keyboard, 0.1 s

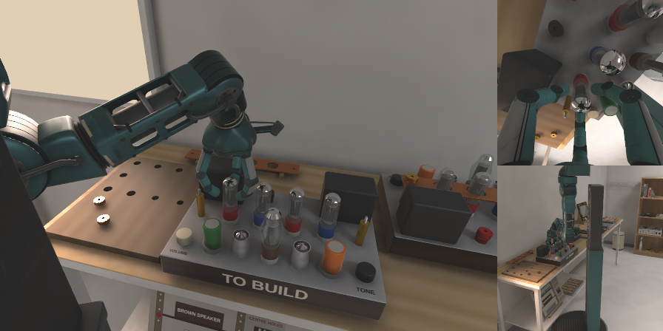R -28 349 485, 0 100 0, -24 0 -97, 40, tips 0 -28 152, 24 14 152, -25 15 152. Base. Camera 497, 1 52 85, 100 -2 0

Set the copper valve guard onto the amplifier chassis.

> r6 x1
